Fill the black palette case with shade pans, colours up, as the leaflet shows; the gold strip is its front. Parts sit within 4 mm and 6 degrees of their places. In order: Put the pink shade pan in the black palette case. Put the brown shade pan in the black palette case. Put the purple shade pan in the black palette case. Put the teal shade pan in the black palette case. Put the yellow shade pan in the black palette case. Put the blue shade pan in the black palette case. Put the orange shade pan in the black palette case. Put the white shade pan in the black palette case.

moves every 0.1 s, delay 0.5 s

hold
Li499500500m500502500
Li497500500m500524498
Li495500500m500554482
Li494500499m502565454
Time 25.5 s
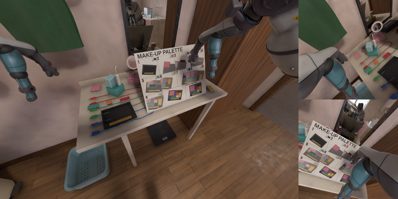C544 R555548352500600500477500597119t521486652i530630654m506630655e651558294 L409549322500600500523500403119t522514652i530370654m506370654e338545227

Li495500499m503546449
Li497498499m502519465
hold
Lm500501492
Li500501500
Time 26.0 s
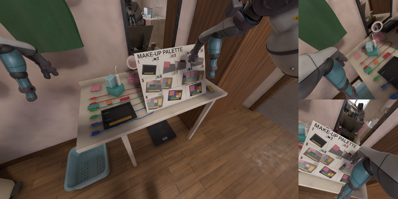C544 R555548352500600500477500597119t521486652i530630654m506630655e651558294 L409549322500600500523500403108t522514652i527370653m506400650e338545227

L503502503t500497501i500505501
L508505508t500493501i500508501
L515510517t500490501i500509501
L521516525t500490500i500509500
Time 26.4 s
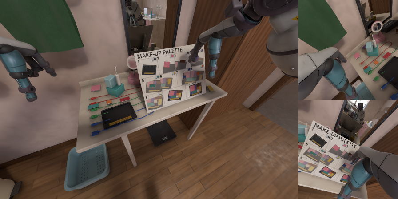C544 R555548352500600500477500597119t521486652i530630654m506630655e651558294 L409549323500600500523500403085t522514652i522372653m508446598e338545227

L525522534t500490500i500509500
L526527542t499490500i499510500
L522531548t499489500i499510499e520517540
L515533552t500490499i500511494e519516534
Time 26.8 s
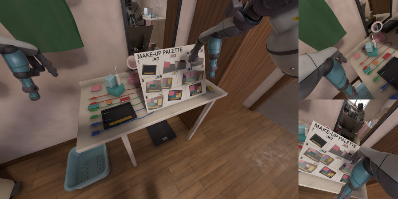C544 R555548352500600500477500597119t521486652i530630654m506630655e651558294 L410549324500600500523500403079t522510653i522377654m508446593e339546229

L504533551t501490493i500506496e516516525
L495532550t501495495i501504493e513516518
L486531547t500497494e510514511
L479529544e507512506
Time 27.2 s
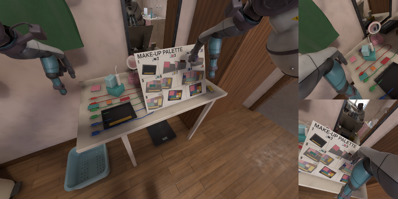C544 R555548352500600500477500597119t521486652i530630654m506630655e651558294 L419558338500600500523500403059t522497653i522389654m508446593e345552245

L474528539t501499497e504510502
L470528535t499499498
L472526528t500500499
L478524520
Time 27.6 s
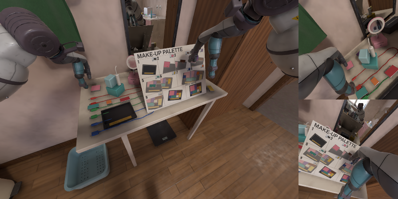C544 R555548352500600500477500597119t521486652i530630654m506630655e651558294 L422571359500600499523499403040t522484648i522401649m508446593e352558257

L485519512
L492516505
L496510502
hold
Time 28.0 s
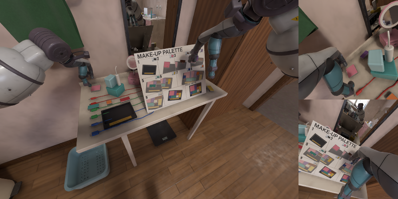C544 R555548352500600500477500597119t521486652i530630654m506630655e651558294 L413583376500600499523499403038t522483645i522402645m508446593e355563260

hold
hold
L502502502500499500500
L503505505
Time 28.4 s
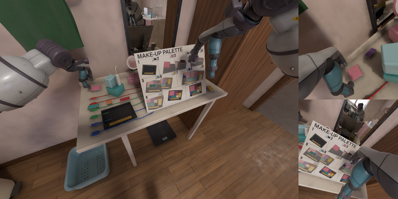C544 R555548352500600500477500597119t521486652i530630654m506630655e651558293 L406592382500600499523499403039t522483644i522402645m508446593e356566259

L504508507500498500500
L504510508501497500500
L503512507
L502514505500498500500e503503503
L502514503
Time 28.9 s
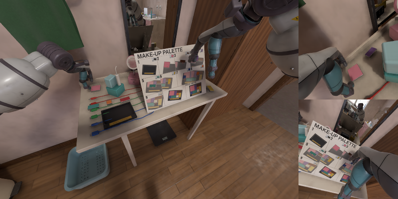C544 R555548352500600500477500597119t521486652i530630654m506630655e651558294 L406593382500600500523500403039t522483644i522402645m508446593e356567259

L501513502
L501512501
L500509500
L500505500
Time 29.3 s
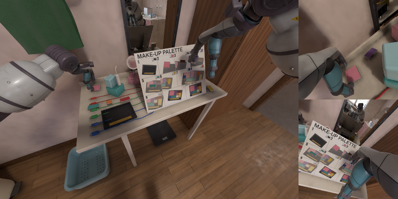C544 R555548352500600500477500597119t521486652i530630654m506630655e651558293 L407597385500600501526500404039t522483644i522402645m508446593e358569262

hold
hold
hold
L500503500t501497496i501502497
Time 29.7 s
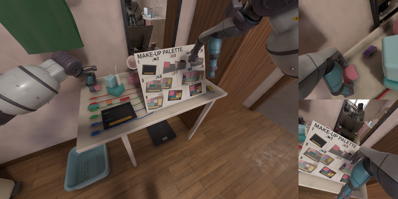C544 R555548352500600500477500597119t521486652i530630654m506630655e651558293 L408603386500600500527500404039t522483644i522402645m508446593e359571262

Lt500497500i500503500m500500498
L500503500t500494499i500505499m500501496
L500503500t500494499i500506499
Lm500500496
L500504500t501495499m501500496
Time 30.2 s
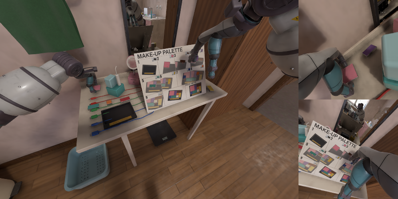C544 R555548352500600500477500597119t521486652i530630654m506630655e651558294 L408604387500600500527500404038t522483644i522402645m508446593e359571262

L500504500m501500496
Li501504499m500500496
Lm500500496
hold
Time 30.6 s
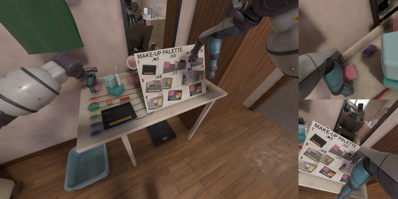C544 R555548352500600500477500597119t521486652i530630654m506630655e651558294 L408605387500600500528500404034t522480642i523405644m508447590e359572262

Lm500500496
hold
hold
L500502500t501494499m500498499
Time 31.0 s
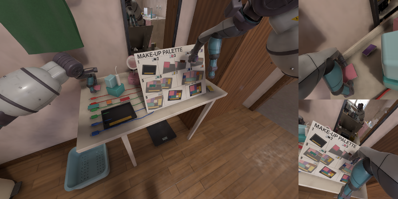C544 R555548352500600500477500597119t521486652i530630654m506630655e651558294 L408605387500600500528500404034t522480642i523405643m509446584e359572262

L500501500
L500500500
L500497500
L500494500
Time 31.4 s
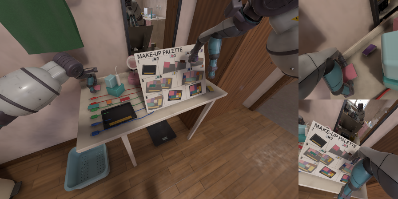C544 R555548352500600500477500597119t521486652i530630654m506630655e651558294 L408605387500600500528500404034t523480642i523405643m509446580e359572262

L500492500
L500490499
L500488497500501500500
L499482492500504500500
L498476484500507500500e488487489
L497471472499513500500e482484479
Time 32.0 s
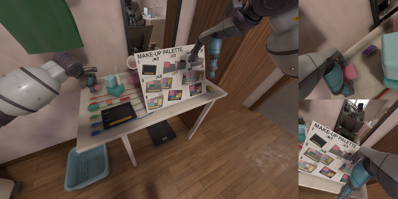C544 R555548352500600500477500597119t521486652i530630654m506630655e651558293 L408604386500600500527500404035t523480641i523405643m509444579e359571262

L498471461498518500500e478484470
L501474454498522499500e477485465
L505479451498525499500e479486464
L512483450497529499500
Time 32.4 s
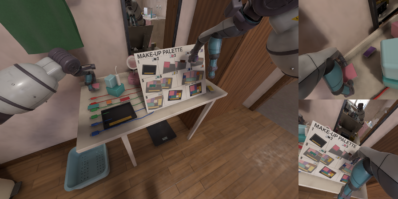C544 R555548352500600500477500597119t521486652i530630654m506630655e651558293 L408599385500600500525500403035t523479641i523405643m509444579e358570261

L520486449496531500500
L528493451496533500500
L535499456496533500500
L542505462496533500500
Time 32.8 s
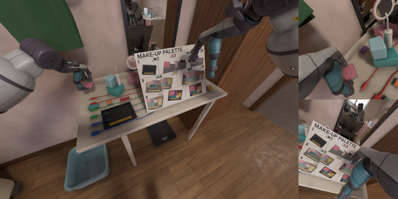C544 R555548352500600500477500597119t521486652i530630654m506630655e651558294 L408587370499600499501499400035t523479641i523404643m509444579e349563250

L547511468497532500500e506506512
L550518475497529500500e510509520
L549521480497526500500
L543523486498520500500
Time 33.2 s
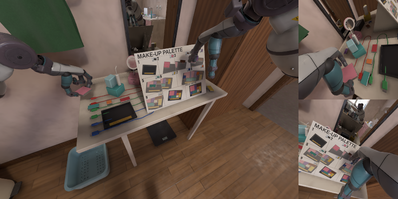C544 R555548352500600500477500597119t521486652i530630654m506630655e651558294 L415581349497600497459496409035t523479641i523404643m509444579e344560238

L531523492499514500500
L518520496499508500500
L509514498499504500500
L503507499
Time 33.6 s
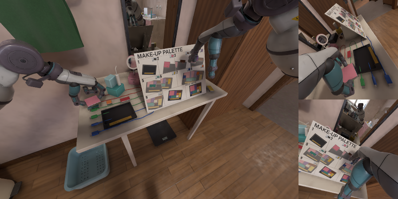C544 R555548352500600500477500597119t521486652i530630654m506630655e651558294 L434585335493600496423492436035t523479641i523404643m509444579e345562241

hold
hold
hold
L500501501
